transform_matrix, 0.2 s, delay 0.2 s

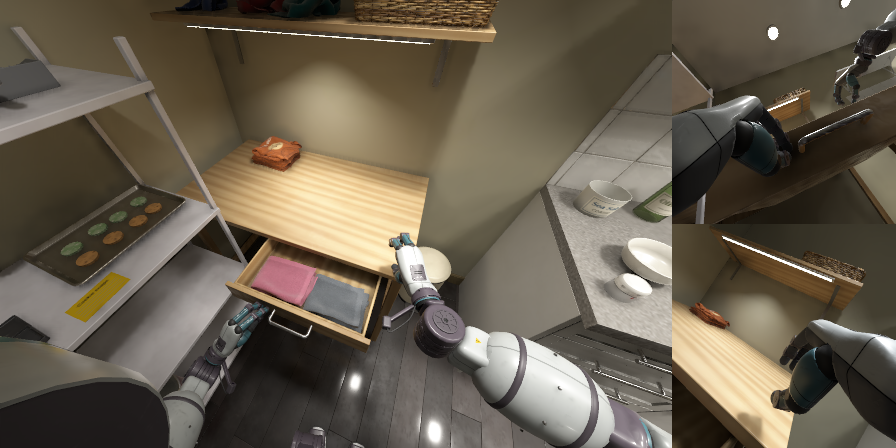R 564 -81 935, 68 18 -71, 69 17 70, 50, tips 21 23 153, 30 93 155, 5 93 155. L 382 321 745, 87 -46 -17, -15 9 -98, 0, tips 21 -50 151, 31 -66 154, 6 -60 151. Base. Head 12 48. Camera 150 16 1507, 66 14 -74, 21 -98 0
right matrix: -0.243 0.692 0.680 0.564 0.970 0.165 0.178 -0.081 0.011 0.703 -0.711 0.935; gripper: 0.050; thumb: 0.021 0.023 0.153; index: 0.030 0.093 0.155; middle: 0.005 0.093 0.155
left matrix: -0.465 -0.148 0.873 0.382 -0.885 0.091 -0.456 0.321 -0.012 -0.985 -0.173 0.745; gripper: 0.000; thumb: 0.021 -0.050 0.151; index: 0.031 -0.066 0.154; middle: 0.006 -0.060 0.151
base: 0.000 0.000 0.000
head: 0.209 0.837

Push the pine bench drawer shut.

right matrix: -0.243 0.693 0.679 0.565 0.970 0.165 0.178 -0.081 0.011 0.702 -0.712 0.934; thumb: 0.022 0.023 0.153
left matrix: -0.447 -0.149 0.882 0.425 -0.894 0.088 -0.439 0.313 -0.012 -0.985 -0.173 0.744; middle: 0.006 -0.064 0.154
